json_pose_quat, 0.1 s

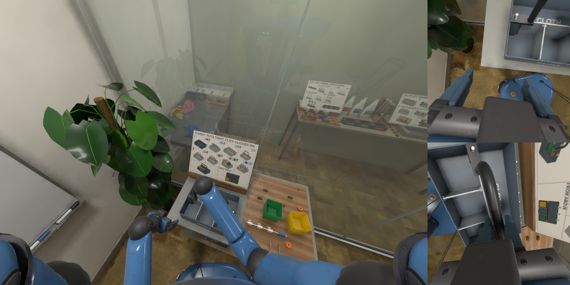R 452 18 260, 26 -10 -96, 90 -34 28, 24. L 346 229 238, 42 -9 -90, -39 -92 -9, 94. Base. Camera 112 0 994, 71 0 -71, 0 -100 0
{"right": {"position": [0.452, 0.018, 0.260], "rotation": [0.118, 0.813, 0.564, 0.081], "gripper": 0.024}, "left": {"position": [0.346, 0.229, 0.238], "rotation": [0.002, 0.954, -0.203, 0.221], "gripper": 0.094}, "base": [0.000, 0.000, 0.000]}

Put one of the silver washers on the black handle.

{"right": {"position": [0.452, 0.018, 0.262], "rotation": [0.118, 0.813, 0.565, 0.081]}}
